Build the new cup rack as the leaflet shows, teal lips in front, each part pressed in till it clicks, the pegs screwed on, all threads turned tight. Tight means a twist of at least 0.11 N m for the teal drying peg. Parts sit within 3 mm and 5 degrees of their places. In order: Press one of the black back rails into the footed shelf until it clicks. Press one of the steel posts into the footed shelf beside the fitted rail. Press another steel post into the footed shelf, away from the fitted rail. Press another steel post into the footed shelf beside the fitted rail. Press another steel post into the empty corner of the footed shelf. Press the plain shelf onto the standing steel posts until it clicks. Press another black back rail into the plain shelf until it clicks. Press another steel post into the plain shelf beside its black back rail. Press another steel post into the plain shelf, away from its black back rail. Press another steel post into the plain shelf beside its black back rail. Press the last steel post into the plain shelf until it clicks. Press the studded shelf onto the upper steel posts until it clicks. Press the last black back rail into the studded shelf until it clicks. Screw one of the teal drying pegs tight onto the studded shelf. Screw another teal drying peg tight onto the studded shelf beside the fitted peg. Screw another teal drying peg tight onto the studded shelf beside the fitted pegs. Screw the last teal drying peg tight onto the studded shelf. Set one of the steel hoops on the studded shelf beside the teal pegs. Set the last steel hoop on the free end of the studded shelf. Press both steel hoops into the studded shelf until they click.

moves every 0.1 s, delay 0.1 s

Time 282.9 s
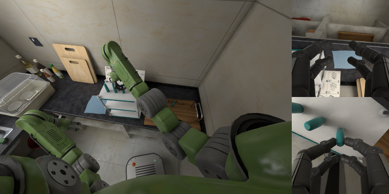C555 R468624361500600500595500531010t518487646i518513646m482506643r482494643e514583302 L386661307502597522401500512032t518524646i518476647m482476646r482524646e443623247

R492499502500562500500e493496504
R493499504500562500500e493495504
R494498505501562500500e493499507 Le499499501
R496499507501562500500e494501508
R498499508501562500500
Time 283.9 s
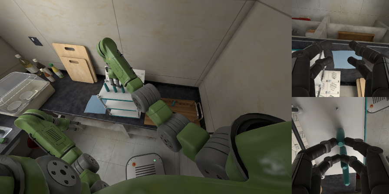C555 R463623367501600500466500406010t518488646i518514646m482506643r482494643e509582309 L387660307502597522401500512032t518524646i518476647m482476646r482524646e444621247

R510499505500562500500e503501503
R511499503500562500500e504499503
R511499501501562500500e505500501
R512499499500562500500e506501500
R512499496500562500500e506500498 Le499500501
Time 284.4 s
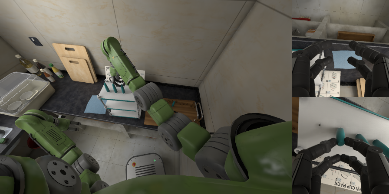C555 R466624370500600500401500489010t518487646i518514646m482506643r482494643e511583310 L387661307502597522401500512032t518524646i518476647m482476646r482524646e444622247

R511499495500562500500
R509499493500562500500
R508499491500562500500
R506499490500562500500
R504499490500561500500
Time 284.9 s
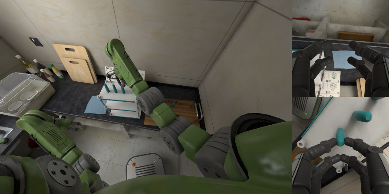C555 R471624368500600500446500584010t518487646i518514646m482506643r482494643e513588308 L387662307502597523401500512032t518524646i518476647m482476646r482524646e444622247

R502499490499554500500
R501499491499544500500
R501499494500527500500
R501499497
hold
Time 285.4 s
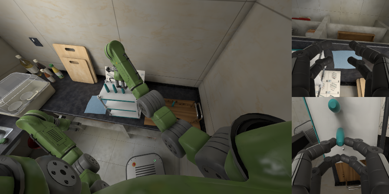C555 R471624364500600500528500596010t518487646i518513646m482506643r482494643e514590306 L387662307502597522401500512032t518524646i518476647m482476646r482524646e444622247

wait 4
R501498498
hold
hold
Rt500506498i499490496m500494498r500506498
R501498498500497500500t500501500i500499500m500499500r500501500
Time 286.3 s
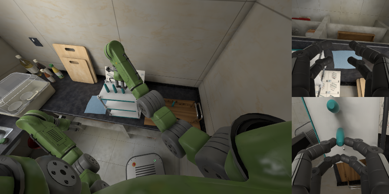C555 R471624364500600500529500596010t518487646i518513646m482506643r482494643e514590306 L386662307502597522401500512032t518524646i518476647m482476646r482524646e443622247

R502497501500483500500t500499500i500501500m500501500r500499500
R502496503500467500500t500498500i500501500m500502500r500499500
R502495506500454500500t500497499i500501499m500502499r500498499
R501495507500446500500t500497500i500502500m500503500r500497500
R499494507500443501500t500499500i500502499m500502500
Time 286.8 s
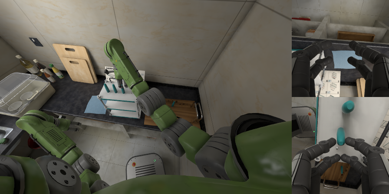C555 R471623366500600500479500598016t518484646i518517647m482508643r482492644e514587307 L386662307502597523401500512032t518524646i518476647m482476646r482524646e443622247

R498495507500442501500t500499500m500505501r500495501
R496496506500442500500i500501500m500506502r500494502
R495497504500442500500t500498500m500507502r500493502
R493498501500442500500t500498501m500506502
R493499500500443500500r500496501e495492503
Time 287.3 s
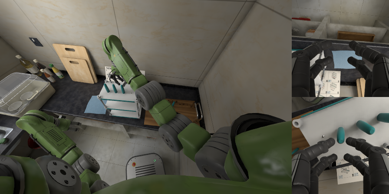C555 R468621369500600499405500530020t518482646i518518647m482515645r482485645e512578309 L386662307502597522401500512032t518524646i518476647m482476646r482524646e443622247

R493499498500443500500e494498503
R493499497500442501500e494500502
R493499495500441501500e495499500
R494498494500442500500e496499499
R496499492500442500500e497500497
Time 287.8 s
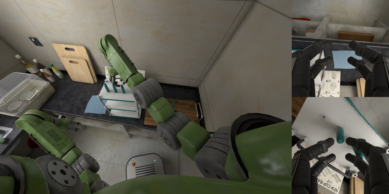C555 R464621369500600499426500433021t518481647i518518647m482518646r482482646e510575309 L387661307502597522401500512032t518524646i518476647m482476646r482524646e443622247

R498499491500442501500e499501496
R499499490500442501500e500502495
R501499490500442500500e501503495
R503500490500442500500e501503494
R504499490500442500500e503502494 Le499500501
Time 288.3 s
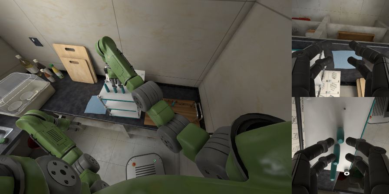C555 R462621365500600500520500402021t518481647i518518647m482518646r482482646e509577307 L387662307502597522401500512032t518524646i518476647m482476646r482524646e444622247

R505499491500442500500e504504495
R507500492500442500500e505503495 Le499502501
R509500494500442500500e506504497
R510499496500442500500e506503498
R511501497500442500500e506504499
